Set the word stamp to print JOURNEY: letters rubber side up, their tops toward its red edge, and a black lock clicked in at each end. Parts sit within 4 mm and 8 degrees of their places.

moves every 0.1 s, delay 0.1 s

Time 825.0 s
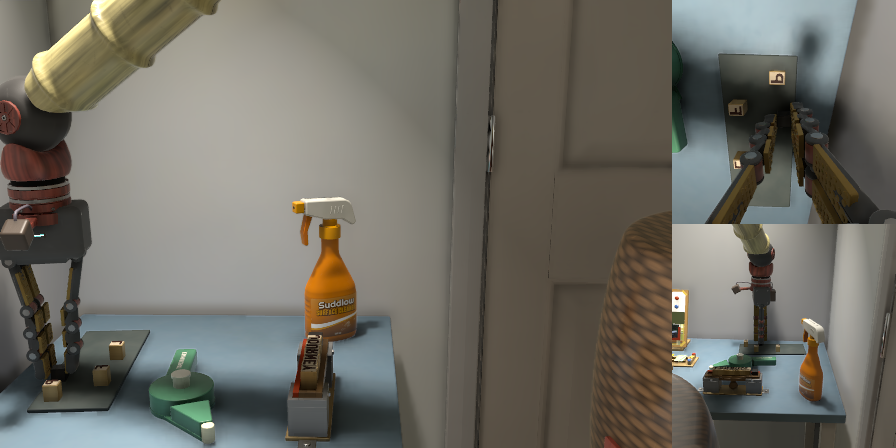C514 R417583446500600500401500489016e507465421

hold
hold
hold
R502493499
R502487499
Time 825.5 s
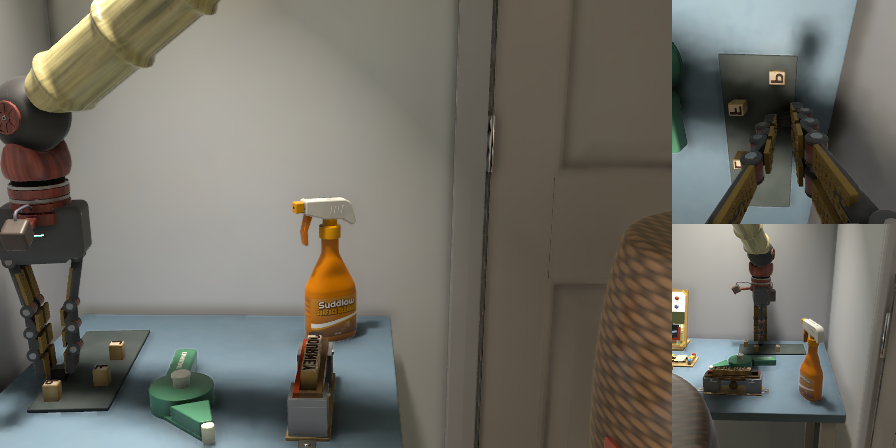C514 R417583446500600500401500489015e507465421

R502477499
R503469499500499500500
R509466496500495500500
R517469493500490500500
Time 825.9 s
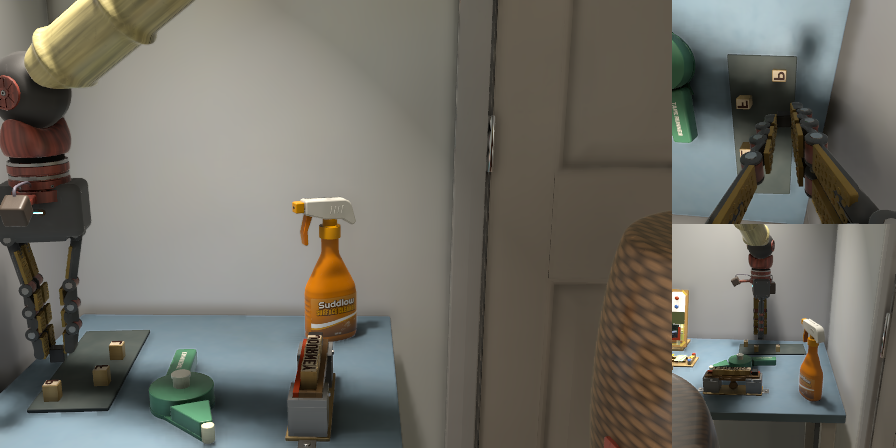C514 R417575445499600500401499488015e509459421

R529476489500480499500
R538482485500471499500
R544490482500461499500
R546495481500453499500
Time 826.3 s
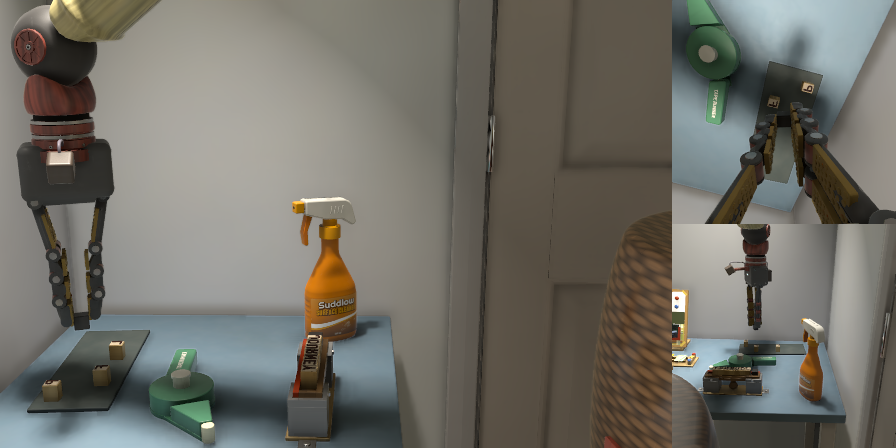C514 R428566441499600500408499461015e518445418

R547498481499449499500
R547498482500447499500
R547498482501446499500
R546499481502447498500
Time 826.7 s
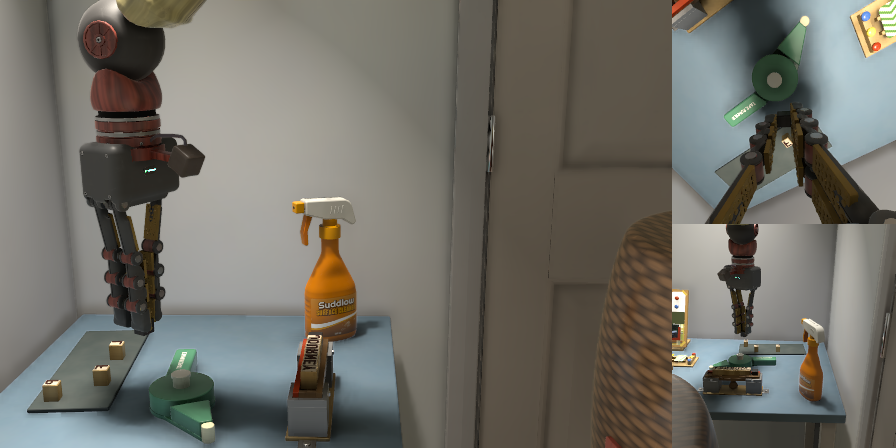C514 R448565433499600500457500410015e530432413

R546499482504447499500
R546499482504447500500
R546499482504446501500
R545500482504447502500
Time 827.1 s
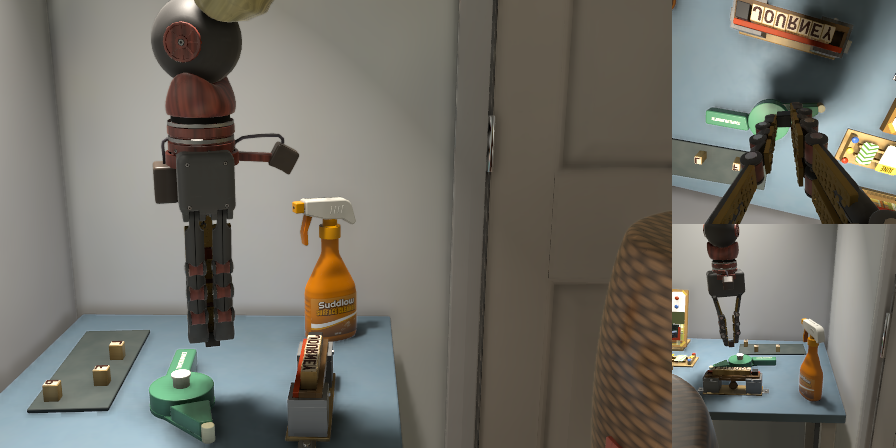C514 R467565425497600505534506406015e543423407

R540501484503448503500
R535501486502450503500
R528502489501457503500
R521503492501466503500
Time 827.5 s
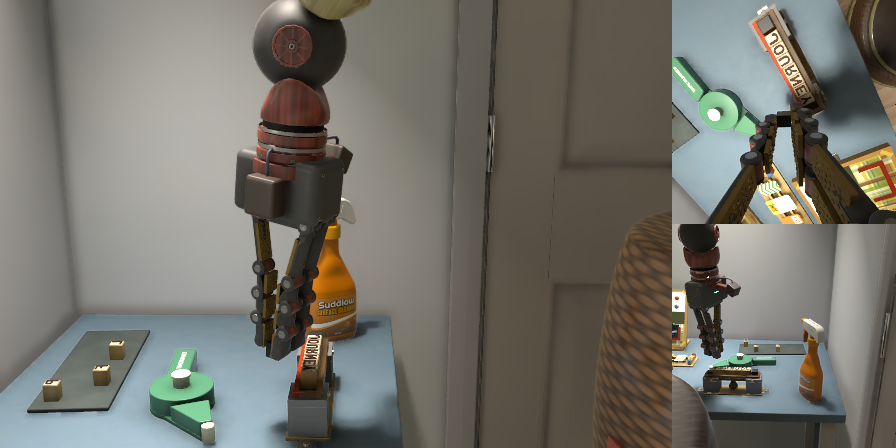C514 R485566418488599505589513457015e557416404

R514503495501476502500
R509501496500485502500
hold
R502499500500498500500
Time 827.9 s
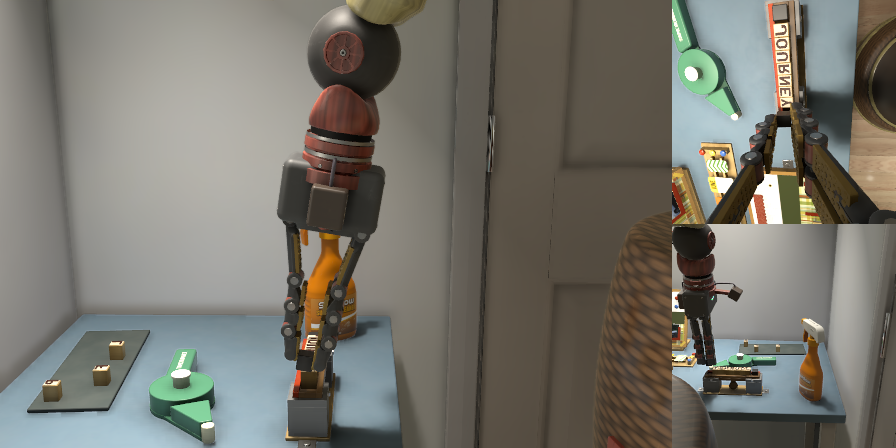C514 R491568416483598501598517494015e562414403

hold
hold
R501498500
hold
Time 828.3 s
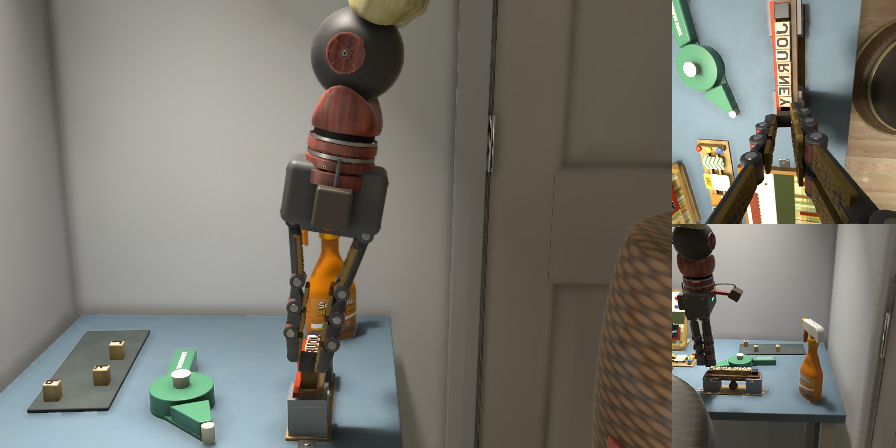C514 R491568416483598501598517496015e562414403

R501501500
R502505499
R502508499
R501508500
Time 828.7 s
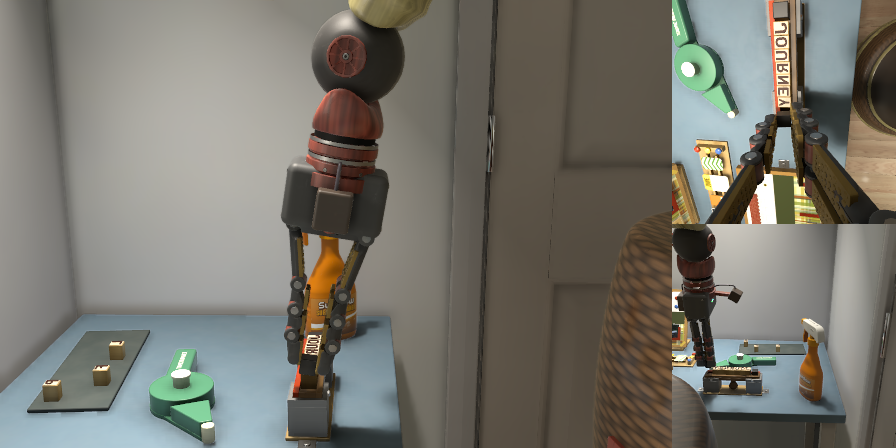C514 R492569415483599501598517496015e561415404

R501506501
R500502504
R500500505
R500501503
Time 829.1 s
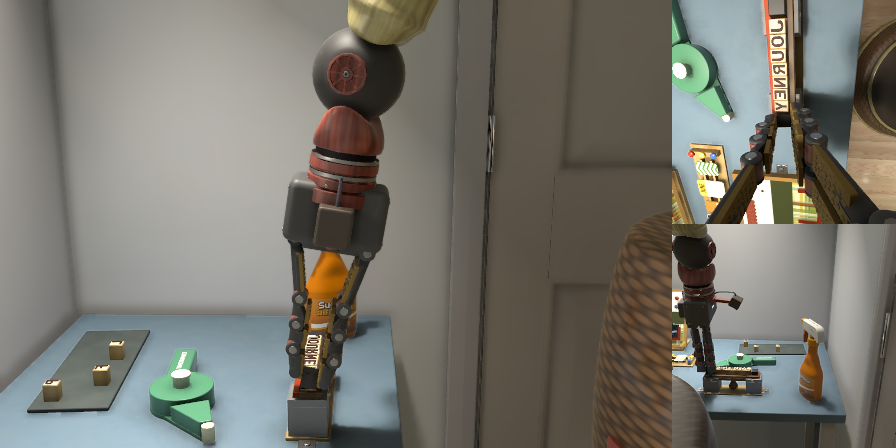C514 R492572416483599501598517496015e559417404

R501502500
R503501500
R503500500500500498500
R501500499499500493500
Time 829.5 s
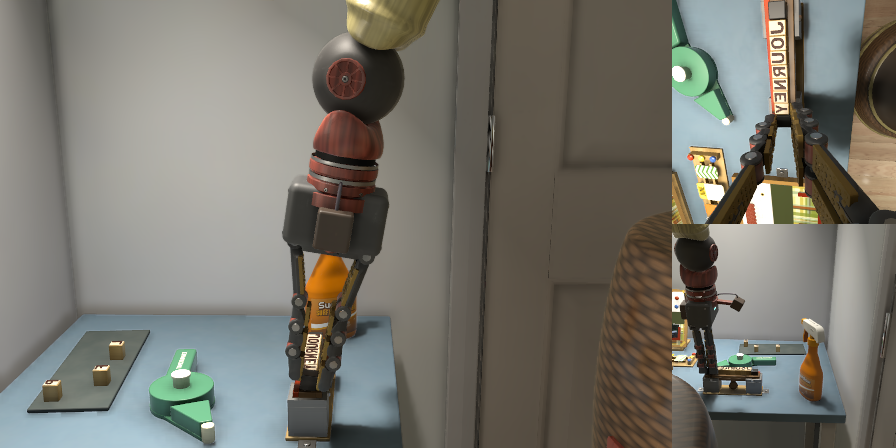C514 R492573417483598501598517496015e558417405

R500501499499501489500
R499503499500501488500
R499503499500500491500
hold
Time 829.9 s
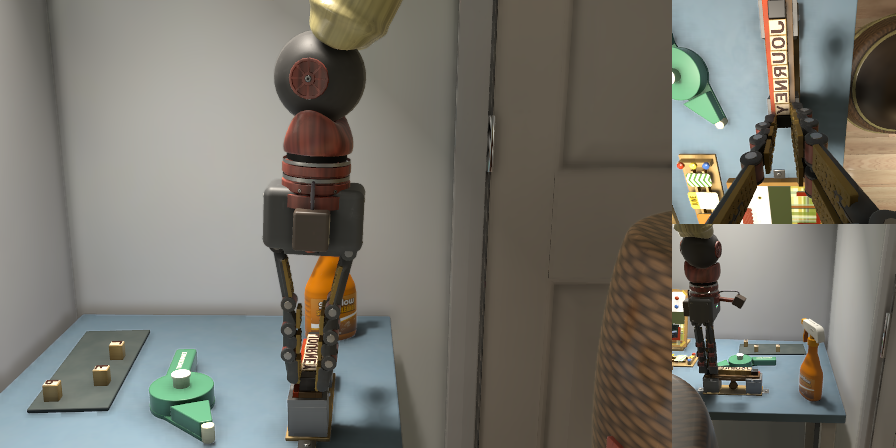C514 R491574417496600500600504495015e552419405

hold
R502500499
hold
R502502499
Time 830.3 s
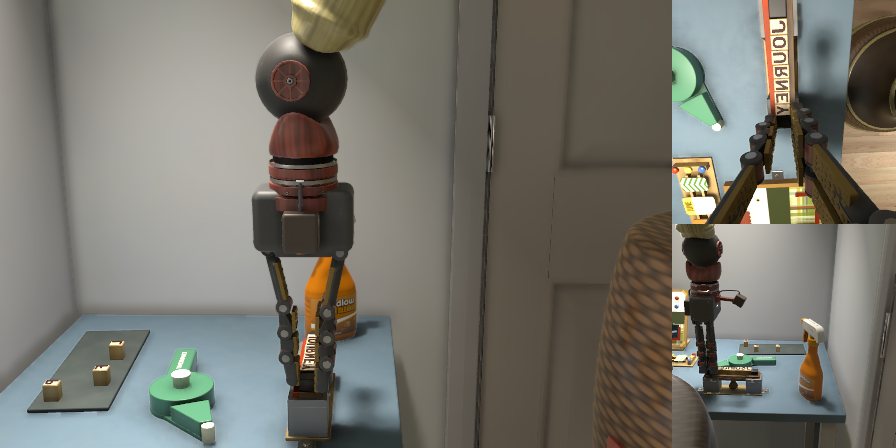C514 R490574417499600500600501495015e550420405

R501505499
R501510499
R502515499
R502518499
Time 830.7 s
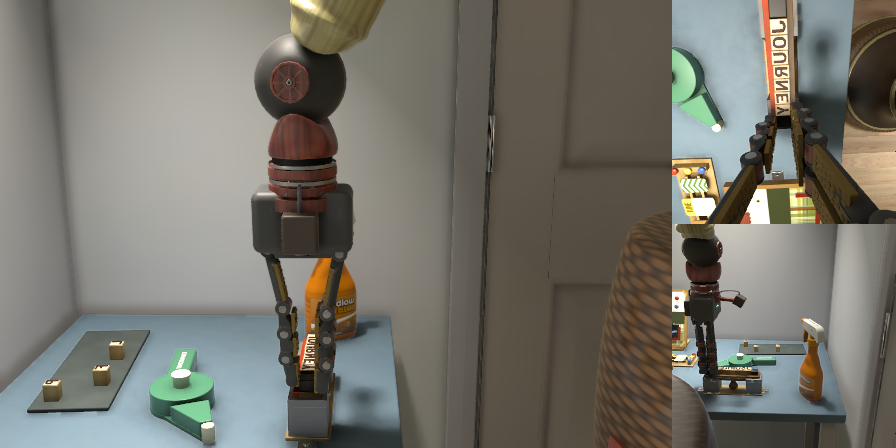C514 R490574417499600501600501495015e549420405

R502519499
R502515499
R502508499
R502504499
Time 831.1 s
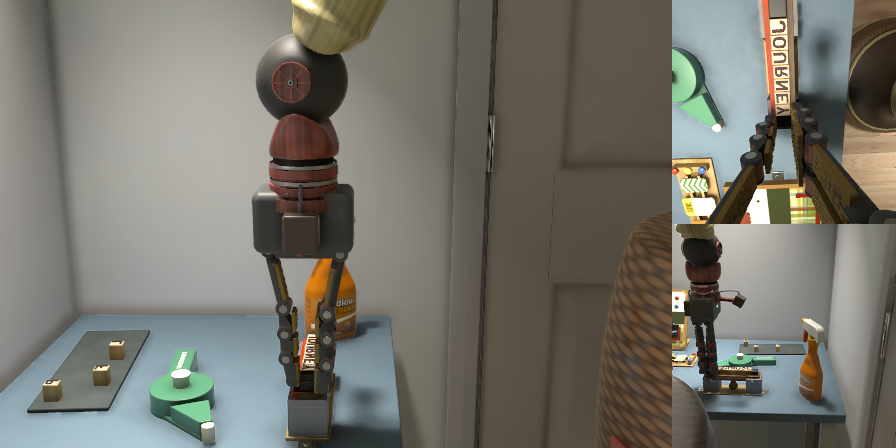C514 R490574417499600501600501495015e549421405

R502503499
hold
hold
R501500499
R501497499
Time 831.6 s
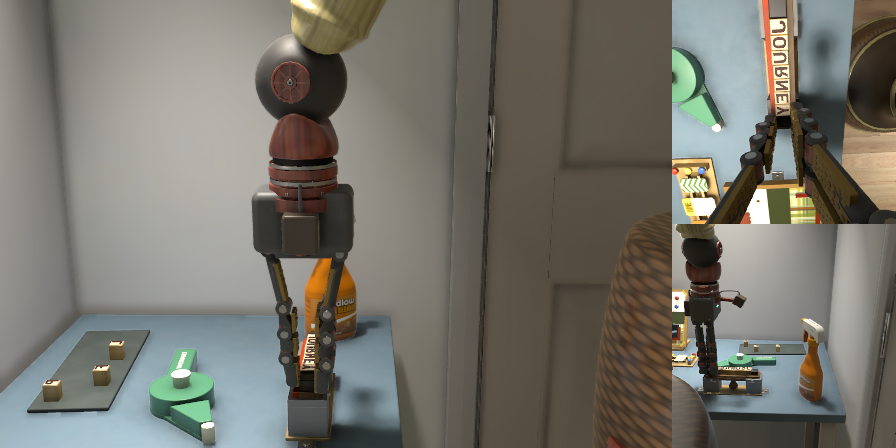C514 R490574417499600500600501495015e549420405

R501496499
hold
hold
R501496499499500500510
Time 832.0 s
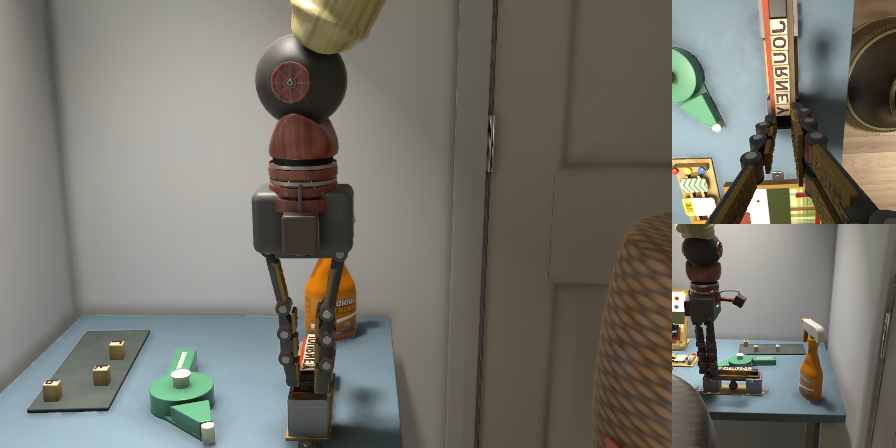C514 R490574417499600500600501495015e550420405

R501496499499500500508
hold
hold
hold
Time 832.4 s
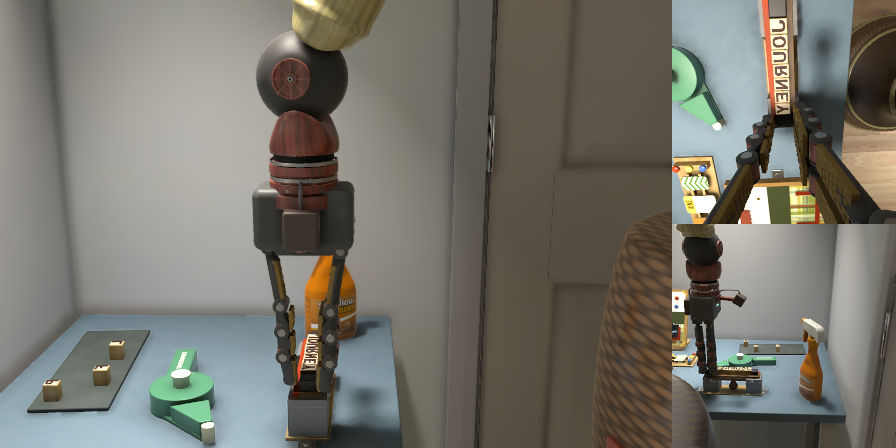C514 R490574416499600500600501495025e550420405

hold
R501496500
R501491500
R501481501
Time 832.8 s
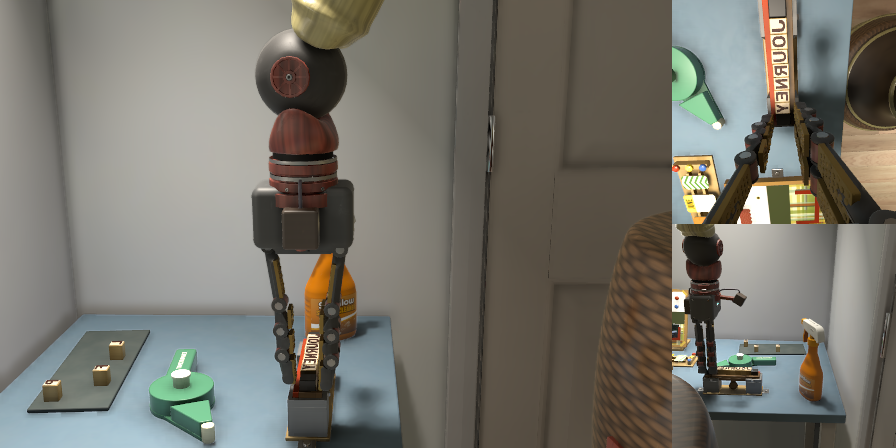C514 R490573416500600500600500495023e550419405

R501469504
R501462509500500500540
R501462516500500500540
R501467520500500499540
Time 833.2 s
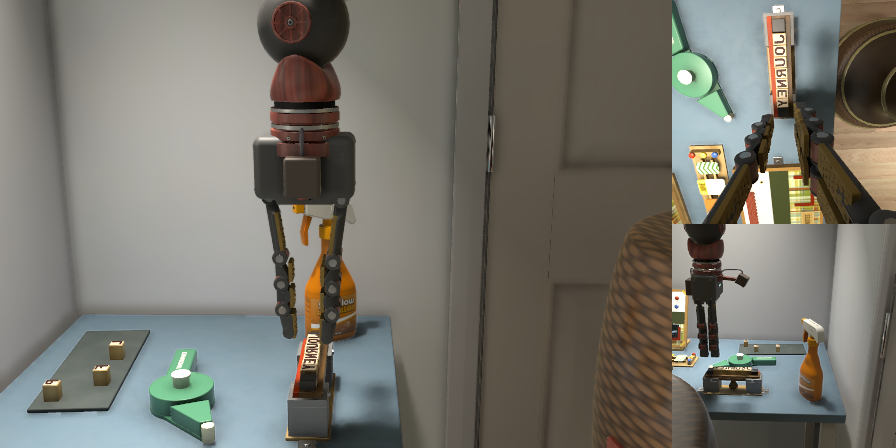C514 R491560419499600500600501495023e557413405

R501475519500500499540
R500483516500500500540
R501489510501500500540
R501494506501500500540
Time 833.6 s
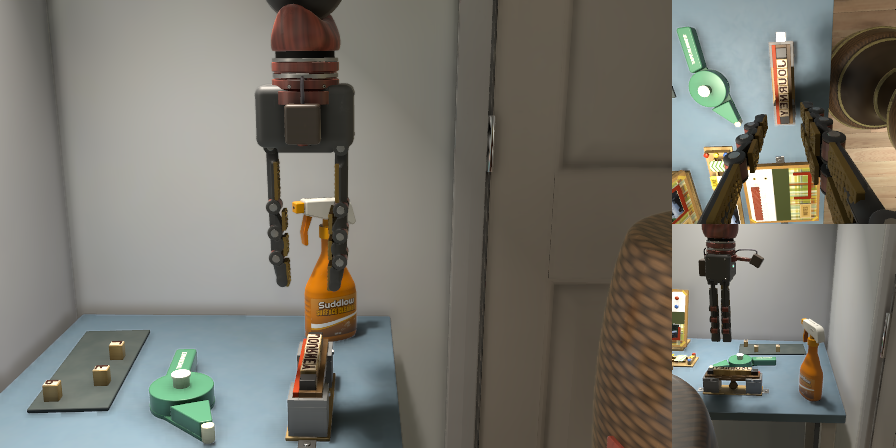C514 R491551427499600499600501495043e562408407

R501497502500500499533
hold
hold
hold
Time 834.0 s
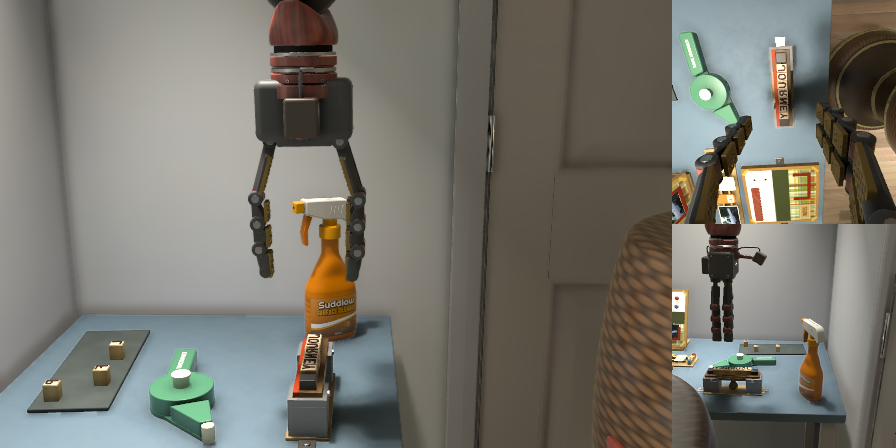C514 R491550428500600499600500495078e562408407

hold
hold
hold
hold
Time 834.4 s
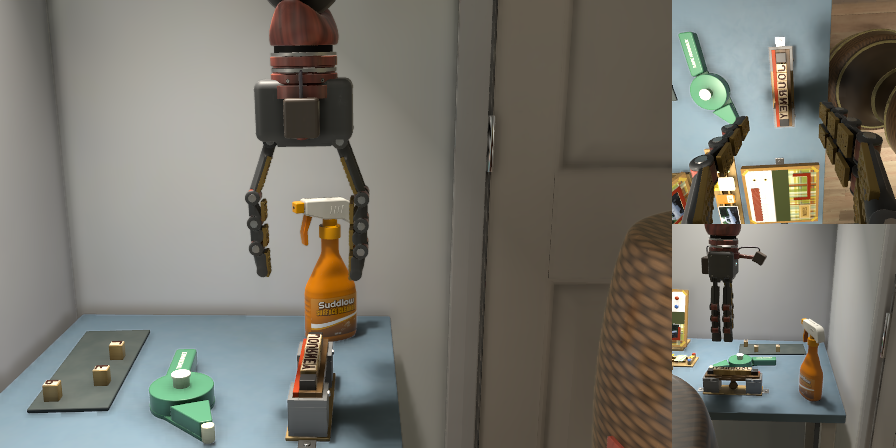C514 R491550428500600500600500495080e562408407

R501499500
hold
hold
hold
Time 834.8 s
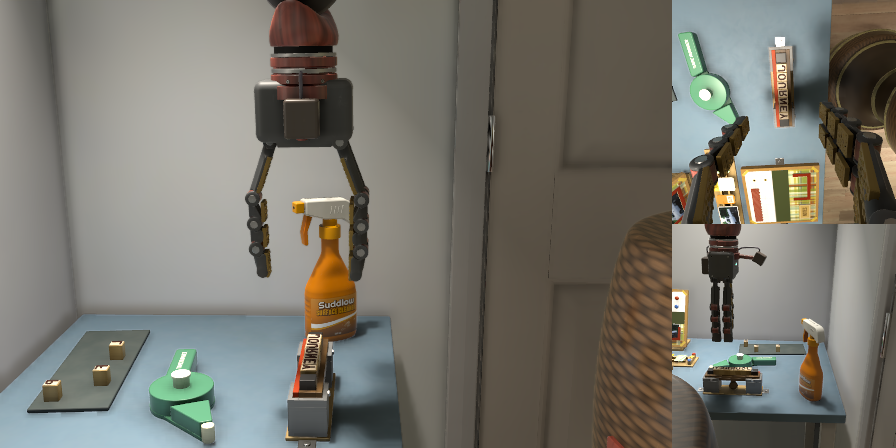C514 R491550428500600500600500495080e562408407

done
